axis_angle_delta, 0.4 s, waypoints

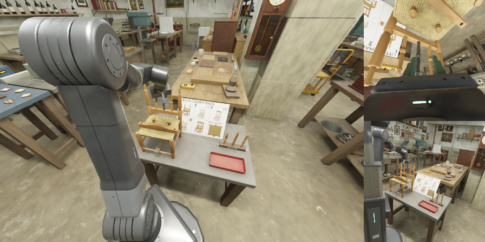R 463 -405 410, 48 -21 -85, 36 93 -2, 42. Base. Head -43 42. Camera -108 -58 816, 54 -50 -67, -68 -73 0

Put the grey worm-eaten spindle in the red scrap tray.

position: 1.8 -2.2 4.5; rotation: -0.03 -0.17 -0.98 21.8
base: 0.0 0.0 0.0
